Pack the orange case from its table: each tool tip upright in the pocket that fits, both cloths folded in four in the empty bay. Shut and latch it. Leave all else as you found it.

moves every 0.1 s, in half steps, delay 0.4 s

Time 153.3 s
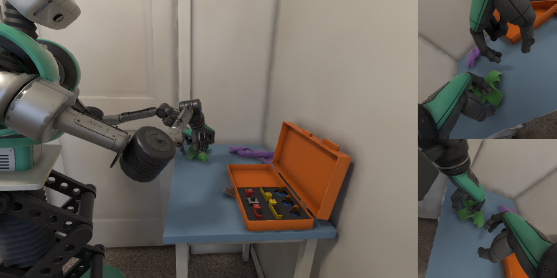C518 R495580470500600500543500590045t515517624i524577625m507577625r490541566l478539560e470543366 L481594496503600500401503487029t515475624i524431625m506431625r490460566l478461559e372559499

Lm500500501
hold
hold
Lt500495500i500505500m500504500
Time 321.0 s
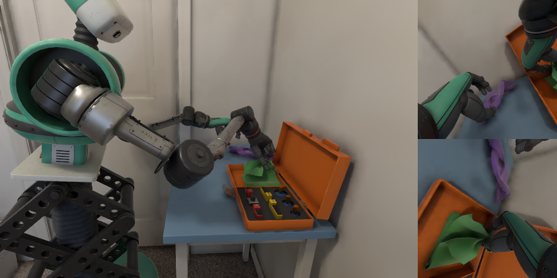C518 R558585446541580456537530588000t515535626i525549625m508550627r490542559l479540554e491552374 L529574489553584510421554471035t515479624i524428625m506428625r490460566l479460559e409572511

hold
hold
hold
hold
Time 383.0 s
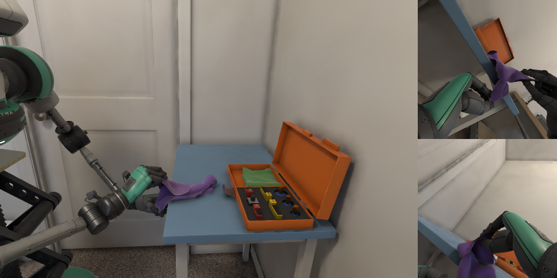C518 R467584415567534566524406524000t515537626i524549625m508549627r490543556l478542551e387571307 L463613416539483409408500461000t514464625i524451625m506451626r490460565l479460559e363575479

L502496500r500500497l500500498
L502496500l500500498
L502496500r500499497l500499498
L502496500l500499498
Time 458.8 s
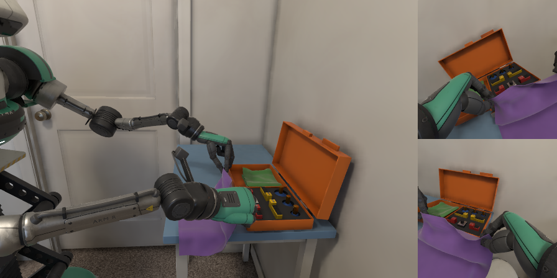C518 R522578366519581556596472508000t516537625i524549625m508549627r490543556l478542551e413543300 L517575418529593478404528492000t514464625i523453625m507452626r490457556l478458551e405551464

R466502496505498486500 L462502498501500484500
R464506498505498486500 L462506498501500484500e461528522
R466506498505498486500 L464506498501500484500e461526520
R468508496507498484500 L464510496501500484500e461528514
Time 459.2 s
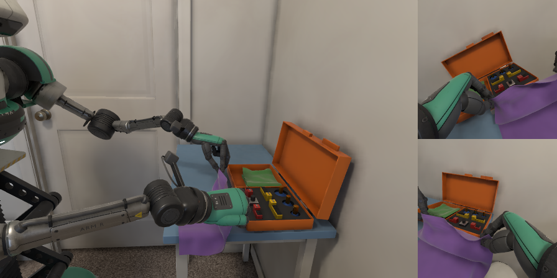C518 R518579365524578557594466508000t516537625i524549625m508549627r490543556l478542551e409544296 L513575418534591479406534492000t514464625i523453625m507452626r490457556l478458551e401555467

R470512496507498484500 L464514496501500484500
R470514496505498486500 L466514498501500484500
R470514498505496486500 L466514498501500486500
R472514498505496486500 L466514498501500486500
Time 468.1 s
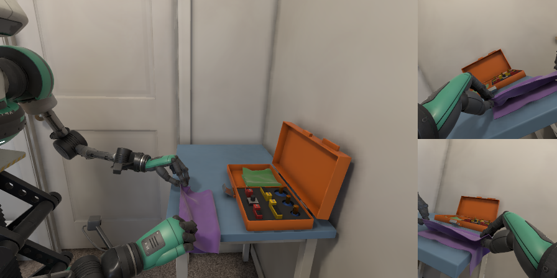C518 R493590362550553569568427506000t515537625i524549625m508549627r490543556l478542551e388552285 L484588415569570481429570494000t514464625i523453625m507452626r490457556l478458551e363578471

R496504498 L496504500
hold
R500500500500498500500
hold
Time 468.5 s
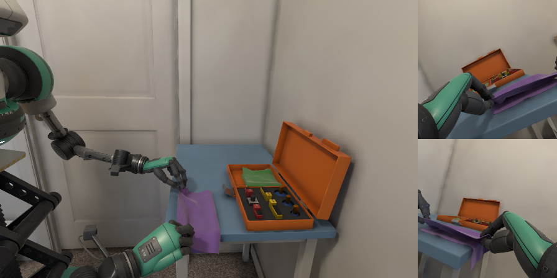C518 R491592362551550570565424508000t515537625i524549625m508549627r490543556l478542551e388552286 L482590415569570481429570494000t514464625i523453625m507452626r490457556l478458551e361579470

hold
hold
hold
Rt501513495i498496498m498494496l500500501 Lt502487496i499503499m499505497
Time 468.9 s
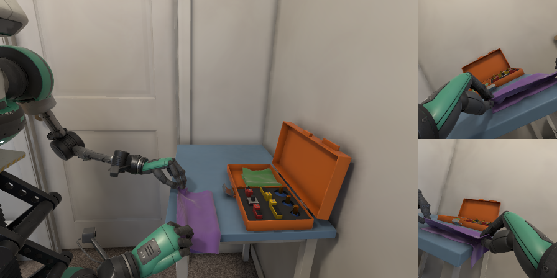C518 R491593362551549571564423508000t515537625i524549625m508549627r490543556l478542551e388553286 L482590415569570481429570494000t514464625i523453625m507452626r490457556l478458551e360579470

Rt500505497i500504500m499503498r500498502 Lt501494498i500496501m500497499r500500503l500501501
Rt500493499i500514501m499515499r500498507l501498505 Lt501504499i501486502m500486499r501504505l501502506
Rt500487500i500514500m500519500r500498506l501498508 Lt500509499i501482502m500482500r500501507l501502505
Rt500485501i500517500m499517500 Lt500511500i500484500m499484500r500501504
Rt500491500i499510499r500500502l500499504 Lt500507500i500491499m499492500r500500502l500500502
Rt500497500m499503500r500500502 Lm500498500r500500502
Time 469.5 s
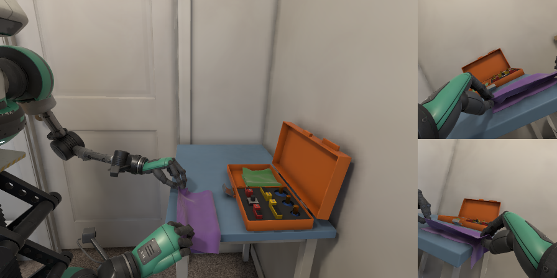C518 R491593362551549571564423508000t515538624i524551625m507551626r490542557l478542551e388552286 L482590415569570481429570494000t515463625i523451625m507450626r490457557l478459551e360579470

Ri500501500r500500502 Lr500500502l500500502
Rr500500502 Lr500500502
Rr500500502 Lr500500502l500500502
hold
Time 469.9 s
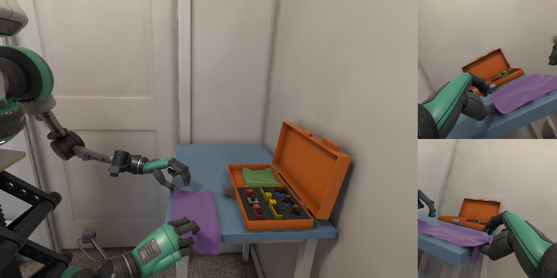C518 R491593362551549571564423508030t515524625i524569625m506570625r490540563l479539559e388552286 L482590415569570481429570494024t515473624i524434626m506433625r490459563l478460557e360579470

L498498500r500501501
R498498500 Ll501501501
L498496500
R500498498
R500498498
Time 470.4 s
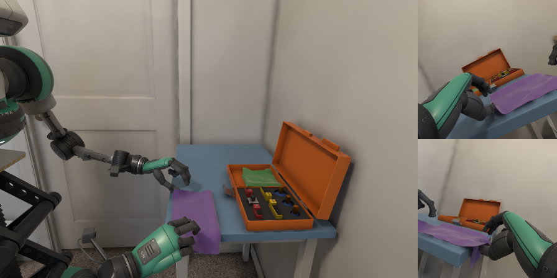C518 R491593362551549571564423508031t515524625i524569625m506570626r490540566l479539559e388552286 L482590415569570481429570494025t515473624i524434626m507433625r490459565l478460559e360579470

R500498498 L498498500
R498498496500500498500 L496496500
R496500492 L494496500
R491502487500498498500 L492496502
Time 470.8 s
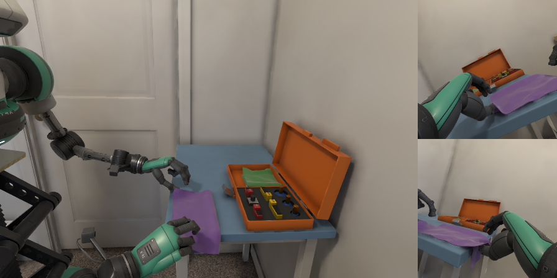C518 R491592361551549571564423508031t515524625i524569625m506570626r490540566l479539559e388552286 L481590415569570481429570494025t515473624i524434626m507433625r490460566l479461560e360579470

R489504483498498496500 L490496505
R489504481498498496500 L486496505
R487504479498496496500 L486498505
R487506479498496494500 L486496505
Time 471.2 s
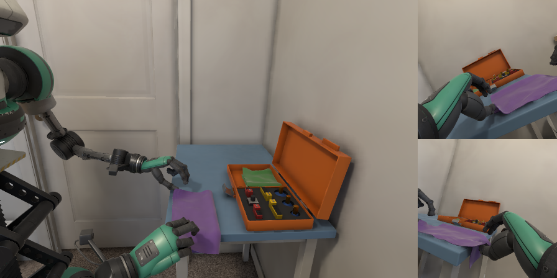C518 R490592360551549571563423508031t515524625i524569625m506570626r490540566l479539559e388552285 L480589415569570481429570494025t515473624i524434626m507433625r490460566l479461560e360579471

R489504479500496494500 L488496505
R489504481500496496500 L488496503
R491504483498498496500 L488496503
R493504488 L492498502
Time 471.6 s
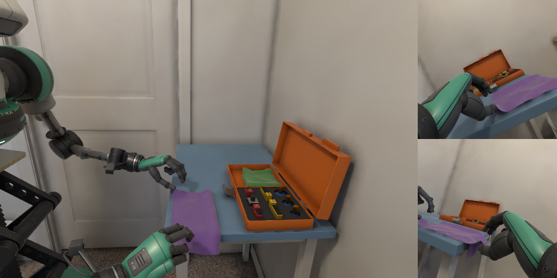C518 R488593356551549571560421511030t515524625i524569625m506570626r490540566l479539559e387550283 L478589416569570481429570494025t515473624i524434626m507433625r490460566l479461560e357579472

R496502492 L496500502
hold
hold
hold
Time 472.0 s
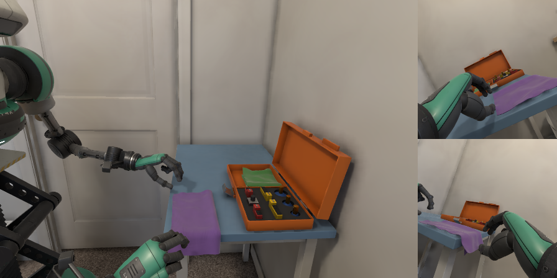C518 R485595352551548571557419513030t515524625i524569625m506570626r490540566l479539559e386548282 L475588417569570481429570494025t515473624i524434626m507433625r490460566l479461560e355579474

hold
hold
hold
hold
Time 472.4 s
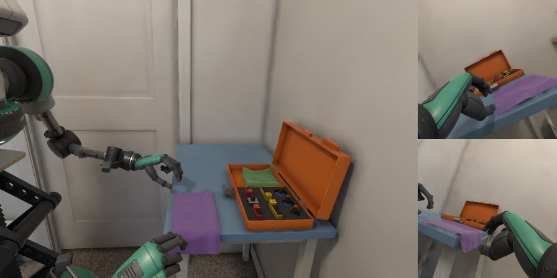C518 R485595351551548572557419513030t515524625i524569625m506570626r490540566l479539559e386548281 L475588417569570481429570494025t515473624i524434626m507433625r490460566l479461560e355579474

hold
R504502502500498496500t500496500i500505500m500504500 L498496502500498502500
R508506504497494490500t500490500i500510500m500510500 L498492506
R514510505497490482500t500485500i500515500m500515500 L501488510500498502500
R520512507497488478500t500484500i500516500m500516500 L501484514502498504500
R525516509494488474500 L499482516502496506500
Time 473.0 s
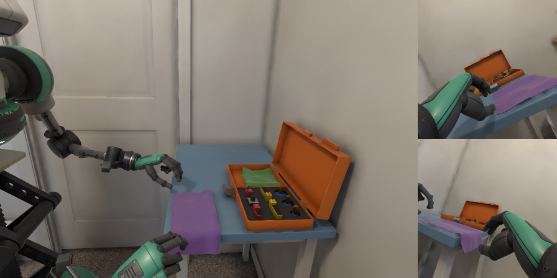C518 R485595351551548572557419513030t515524625i524569625m506570626r490540566l479539559e386548281 L475588417569570481429570494025t515473624i524434626m507433625r490460566l479461560e355579474

R525518509494486474500 L497480518502496506500
R525518511495486476500 L499478518502496506500
R523516515495490478500 L499476518502496506500e513488521
R521512519495492484500 L499480520502494506500e513488519
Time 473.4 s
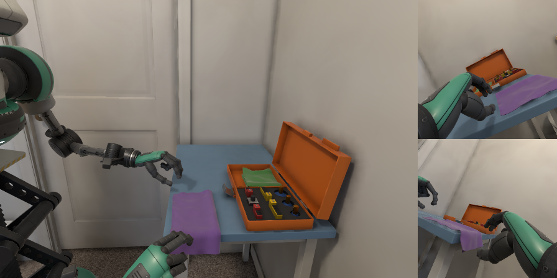C518 R488597352552543574546413518059t515510625i524584626m506584626r490540566l479539559e390552286 L475586419568571483427568493025t515473624i524434626m507433625r490460566l479461560e356578476

R519510521497494488500 L499482520502494506500
R519510523498496492500 L503482522504496506500
R518510525498496494500 L505484522504496506500
R514506525498498494500 L505488524502494508500
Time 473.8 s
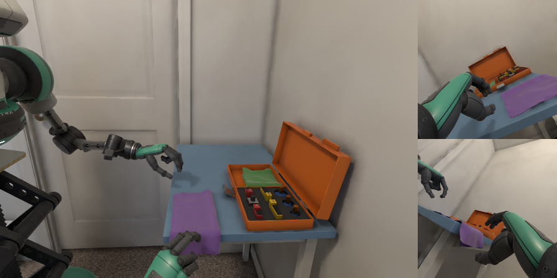C518 R493600355552537577528407525070t515504625i524589625m506590626r490540566l479539559e399557297 L475581423566574487425565492025t515473624i524434626m507433625r490460566l479461560e358576480

R508504526 L505488524502494508500
R503502524500500498500 L507488524502494508500
R500500526 L507488524502494508500
R498500526 L508490526504494508500
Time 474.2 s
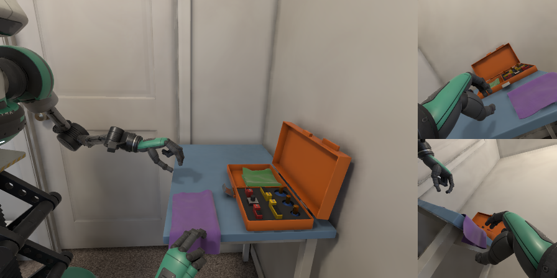C518 R497602360551534579520406528070t515504625i524589625m506590626r490540566l479539559e406559308 L475578428563577491422562491025t515473624i524434626m507433625r490460566l479461560e360573483

R498500528 L508490526504496506500
R498500526 L507490524502496506500
R495498524 L505492520502496506500
R497498518 L505494514502496504500
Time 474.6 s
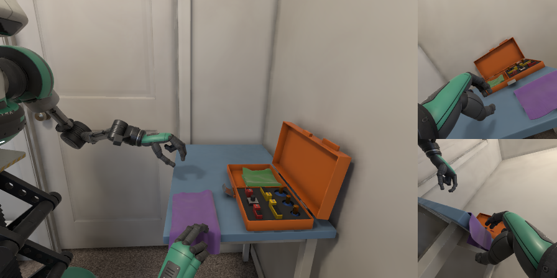C518 R498603365552534579518406528070t515504625i524589625m506590626r490540566l479539559e407560313 L476576434558581495419558488025t515473624i524434626m507433625r490460566l479461560e363572484

R499500512 L503494510
hold
hold
R500498500 L500500500500500502500
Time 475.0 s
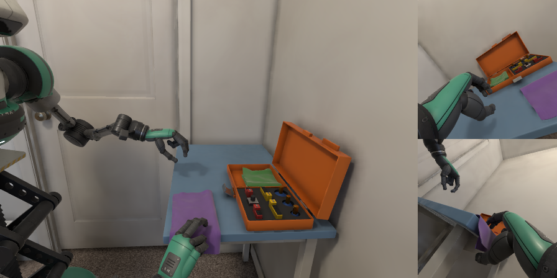C518 R498603371552534579518406528070t515504625i524589625m506590626r490540566l479539559e407561313 L478574439555584499417554487025t515473624i524434626m507433625r490460566l479461560e365570486

hold
hold
hold
hold
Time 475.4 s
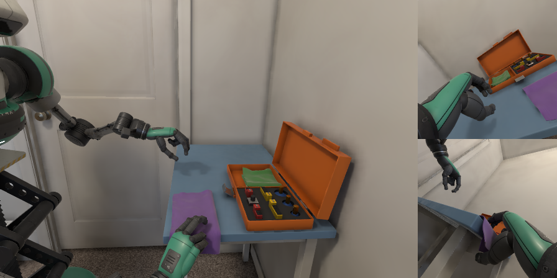C518 R498603373552534579518406528070t515504625i524589625m506590626r490540566l479539559e407561313 L478573440554584500417554486025t515473624i524434626m507433625r490460566l479461560e366570486

R500498502
R500498504
R500496506
R500494506
R500492502
R500492496
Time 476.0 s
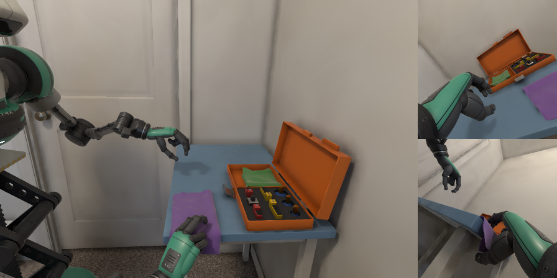C518 R498603373552534579518406528070t515504625i524589625m506590626r490540566l479539559e407561313 L478574440553585500416553486025t515473624i524434626m507433625r490460566l479461560e366570486

R500492492
R499492490
R499490490
R499490490
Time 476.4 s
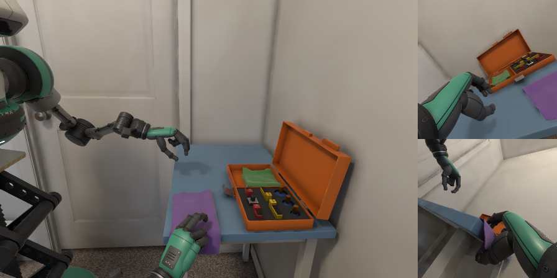C518 R498602374552534579518406528070t515504625i524589625m506590626r490540566l479539559e406561313 L478574440553585500416553486025t515473624i524434626m507433625r490460566l479461560e366570486

R499490490
R499490490
R499488490
R500488492
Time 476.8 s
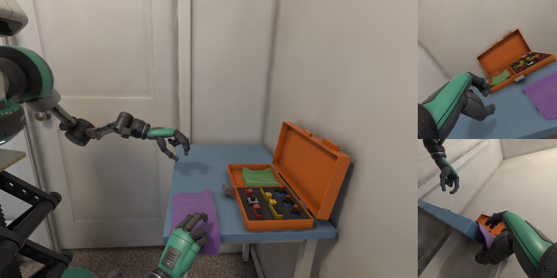C518 R498600372552534579518406528070t515504625i524589625m506590626r490540566l479539559e406560310 L478574440553585500416553486025t515473624i524434626m507433625r490460566l479461560e366570486

R502488492
R502488492
R500490494
R500494494
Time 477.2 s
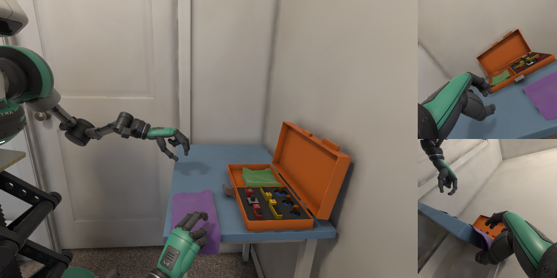C518 R498598370552534579518406528070t515504625i524589625m506590626r490540566l479539559e405559307 L478574440553585500416553486025t515473624i524434626m507433625r490460566l479461560e366570486

hold
R500498500
hold
hold
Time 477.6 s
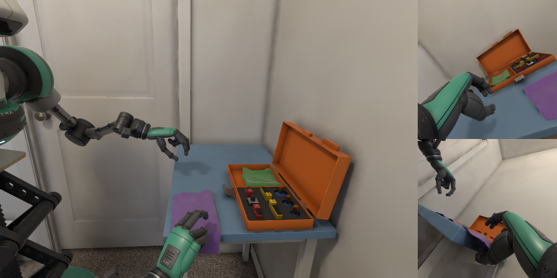C518 R498596368552534579518406528070t515504625i524589625m506590626r490540566l479539559e405558305 L478574440553585500416553486025t515473624i524434626m507433625r490460566l479461560e366570486

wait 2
Rt500501500i500497500m500497500
Rt500504500i500495500m500495500
Ri500495500
Rt500504500i500495500m500495500
Rt500503500i500495500m500495500
Rt500503500i500495500m500495500
Rt500503500i500495500m500494500
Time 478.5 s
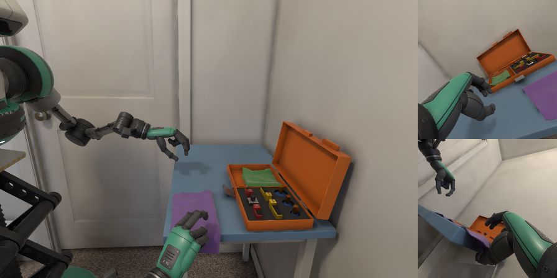C518 R498596368552534579518406528067t515505625i524587625m506587626r490540566l479539559e405558305 L478574440553585500416553486025t515473624i524434626m507433625r490460566l479461560e366570486

Rt500504500i500495500m500494500
Rt500504500i500495500m500494500
Rt500504500i500495500m500494500
Rt500504500i500495500m500494500
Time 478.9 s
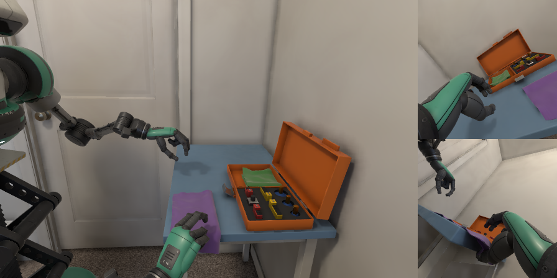C518 R498596368552534579518406528056t515510625i524581625m506581626r490540566l479539559e405558305 L478574440553585500416553486025t515473624i524434626m507433625r490460566l479461560e366570486

Rt500505500i500495500m500494500
Rt500505500i500495500m500494500
Rt500505500i500495500m500494500
Rt500505500i500495500m500494500
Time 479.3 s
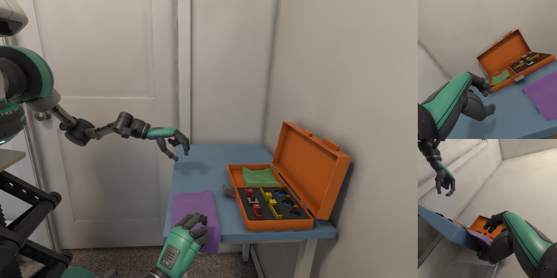C518 R498596368552534579518406528045t515514625i524575625m506574626r490540566l479539559e405558305 L478574440553585500416553486025t515473624i524434626m507433625r490460566l479461560e366570486

Rt500506500i500495500m500494500
Rt500506500i500495500m500494500
Rt500506500i500495500m500494500
Rt500507500i500495500m500494500
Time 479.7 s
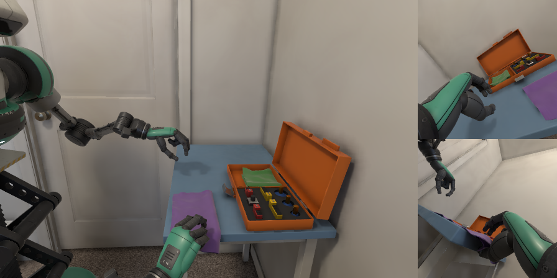C518 R498596368552534579518406528033t515519625i524568625m506566626r490540566l479539559e405558305 L478574440553585500416553486025t515473624i524434626m507433625r490460566l479461560e366570486

Rt501507499i500494500m500494499
Rt501508499i500494500m500494499
Rt501508500i500494500m500494500
Rt501507500i500494500m500495500
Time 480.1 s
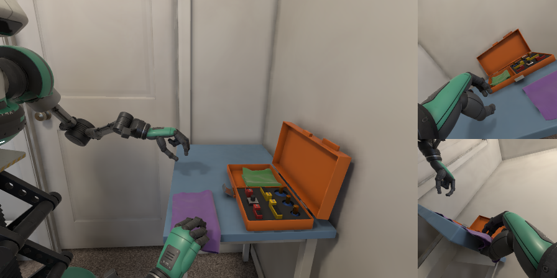C518 R498596368552534579518406528021t514524625i524562626m506559626r490540566l479539559e404558305 L478574440553585500416553486025t515473624i524434626m507433625r490460566l479461560e366570486

Rt502507500i500494500m500495500
R498498502t502509499i500494499
Rt502509499i499494499
Rt502510499
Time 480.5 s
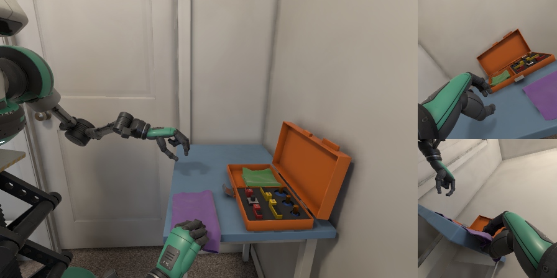C518 R498596368552534579518406528008t513530625i524555626m506551625r490540566l479539559e404558305 L478574440553585500416553486025t515473624i524434626m507433625r490460566l479461560e366570486

Rt502510499
Rt502509498
Rt503513496i499496498m500495497r500500499 L500500500
Rt504517495i498494498m500493496r500500497l501500497
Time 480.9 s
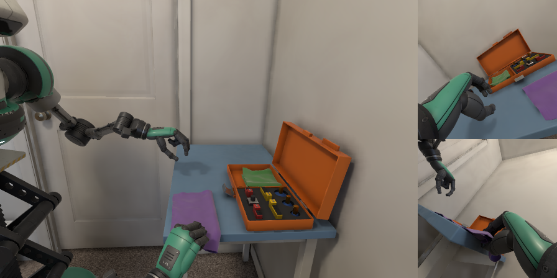C518 R498596367552534578518406529000t513534626i524549625m506548626r490540566l479539559e404558304 L478574440553585500416553486025t515473624i524434626m507433625r490460566l479461560e366570486

Rm499493496
Rr500500497
R500500502r500500497l501501497
hold
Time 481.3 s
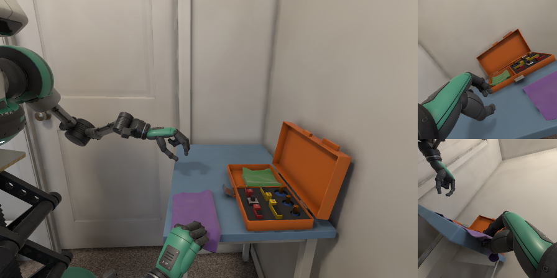C518 R498596367552534578518406528000t512534626i524547625m507549626r490540565l479539559e404558304 L478574440553585500416553486025t515473624i524434626m507433625r490460566l479461560e366570486

R498500500r500500497
Rr500500497l500500498
R498502498l500500498
R498502496r500501497l500500498
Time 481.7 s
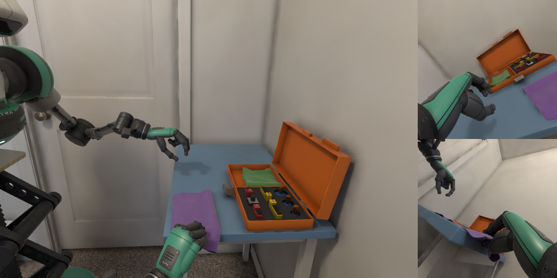C518 R498596367552534579518406528000t513535626i524548625m506549626r490540561l479539555e404558304 L478574440553585500416553486025t515473624i524434626m507433625r490460566l479461560e366570486

Rt503515496i498494498l500501498
R498500496t503512497i499496499m500495498l500501499
R498500496t503511497r499501501l500501501
R498500496r499501502l500500502
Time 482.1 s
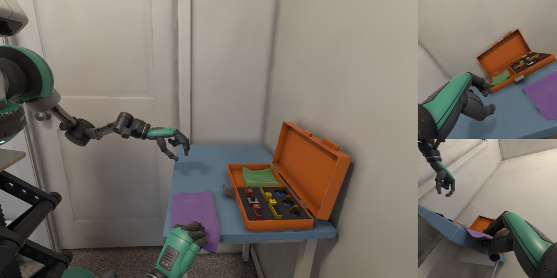C518 R498596367552534579518406528000t513535626i524548625m506549626r490540558l479540553e404558304 L478574440553585500416553486025t515473624i524434626m507433625r490460566l479461560e366570486

hold
R498500496r500500502l500499502
hold
R500502496
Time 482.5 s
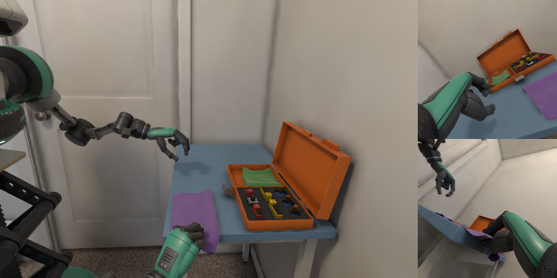C518 R497596367552534579518406528000t514536626i525549625m506549627r490541557l479541552e404558304 L478574440553585500416553486025t515473624i524434626m507433625r490460566l479461560e366570486

R500502496
R498500498
R498500498
hold
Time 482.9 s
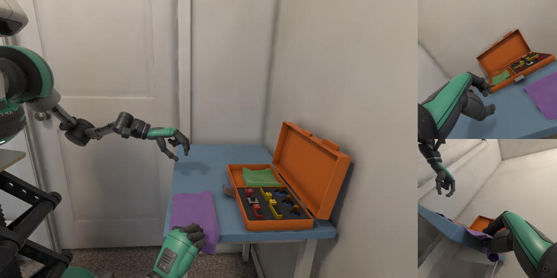C518 R497596366552534579518406528000t514536626i525549625m506549627r490541560l478540554e404558304 L478574440553585500416553486025t515473624i524434626m507433625r490460566l479461560e366570486

hold
hold
hold
R500496500498500500500
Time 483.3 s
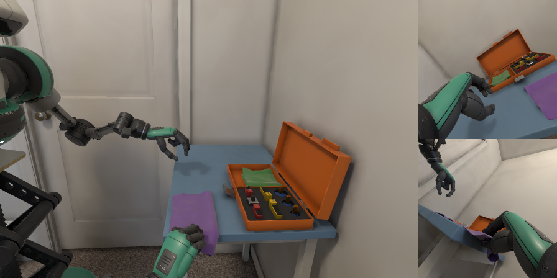C518 R497596365552534579518406528000t514536626i525550626m506549627r490541560l478540554e403558303 L478574440553585500416553486025t515473624i524434626m507433625r490460566l479461560e366570486

R498492500496500500500
R498486502494502500500
R498480504492502500500
R500474506492502500500
R498472508490504501500
R497470510488504501500
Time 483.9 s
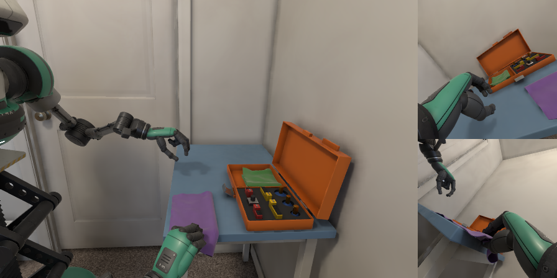C518 R497595365552535578519406530000t514536626i525549625m506549627r490541560l478540554e403557302 L478574440553585500416553486025t515473624i524434626m507433625r490460566l479461560e366570486

R497466512486504499500
R497462518484504499500
R497462520482506501500e494470470
R497462520482506501500
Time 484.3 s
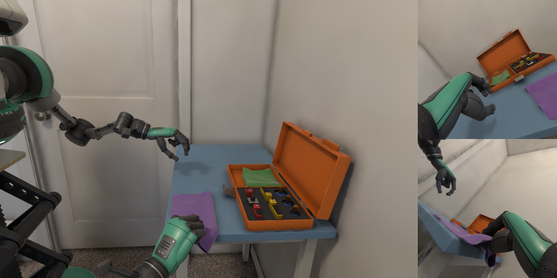C518 R497590367554541574520409536000t514536626i525549625m506549627r490541560l478540554e401554296 L478574440553585500416553486025t515473624i524434626m507433625r490460566l479461560e366570486

R495462520482506501500
R495464520484504501500
R497466518486504501500
R499474512488504501500
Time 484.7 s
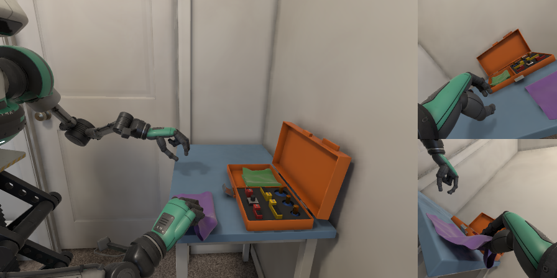C518 R496583370556550566522414546000t514536626i525549625m506549627r490541560l478540554e399549290 L478574440553585500416553486025t515473624i524434626m507433625r490460566l479461560e366570486

R498484508492502500500
R500492504
hold
hold
